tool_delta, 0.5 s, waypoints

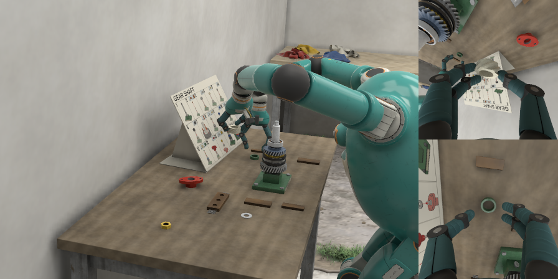R 201 715 2061, -1 100 0, 99 1 -13, 48, tips 0 -33 145, 12 32 147, -12 32 147. L 96 546 1765, -11 81 57, -92 14 -38, 31, tips 0 24 145, 12 -28 147, -12 -20 145. Camera 766, 1 32 95, 100 -3 0

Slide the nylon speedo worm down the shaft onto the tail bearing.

R500500500500500500499t500501500i500500500m500500500 L492362480517504524486t500491498i500512497m500501500
